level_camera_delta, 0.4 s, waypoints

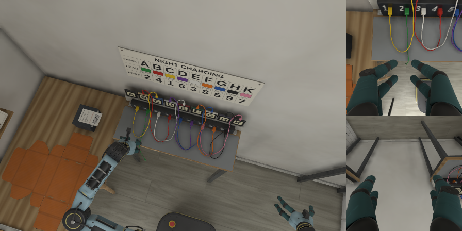R 508 1171 0, 16 82 55, -96 0 28, 112, tips 19 -66 131, 19 66 131, -19 66 131, -19 -66 131. L -208 1252 297, 11 92 38, 96 0 -27, 27, tips 19 22 131, 19 -22 131, -19 -21 131, -19 21 131. Base. Camera 2227, 0 94 33, 100 0 0

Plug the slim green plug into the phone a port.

R500500500500500500500t500500500i500500500m500500500r500500500 L488633413481500505501t500500500i500499500m500500500r500500500 B500500500
